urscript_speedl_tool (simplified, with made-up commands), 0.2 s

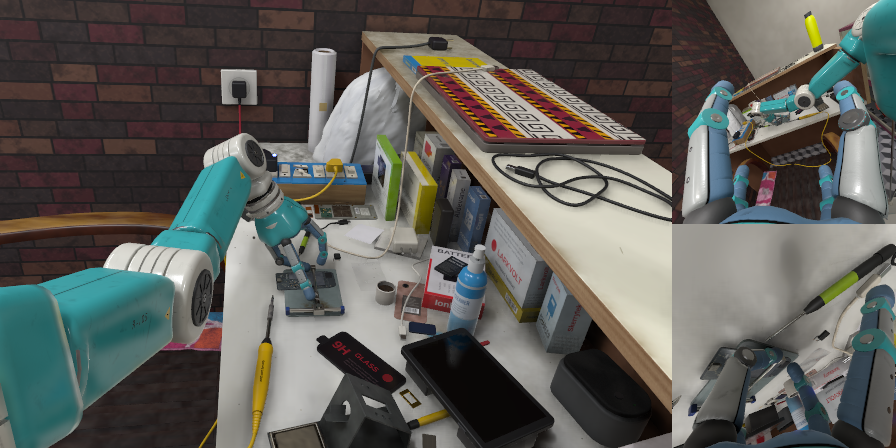R -7 507 730, 55 83 5, 83 -55 4, 12, tips 0 -11 122, 95 0 109, 0 14 123, -91 0 113. L -565 201 393, 97 7 22, 23 -31 -92, 126, tips 0 73 123, 73 0 123, 0 -73 123, -73 0 123. Camera 528, 3 51 86, 100 -7 0

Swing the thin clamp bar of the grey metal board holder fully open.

right: speedl(in_tool([0.000, 0.005, 0.003, 0.49, -0.04, -0.02]), a=5)
right: rq_move(218)
right: set_thumb([0.000, -0.007, 0.003])
right: set_index([0.000, 0.000, 0.000])
right: set_middle([0.000, -0.005, -0.001])
right: set_ring([0.000, 0.000, 0.000])
left: speedl(in_tool([0.000, 0.000, 0.000, 0.00, 0.00, 0.00]), a=5)
left: rq_move(0)
left: set_thumb([0.000, 0.000, 0.000])
left: set_index([0.000, 0.000, 0.000])
left: set_middle([0.000, 0.000, 0.000])
left: set_ring([0.000, 0.000, 0.000])
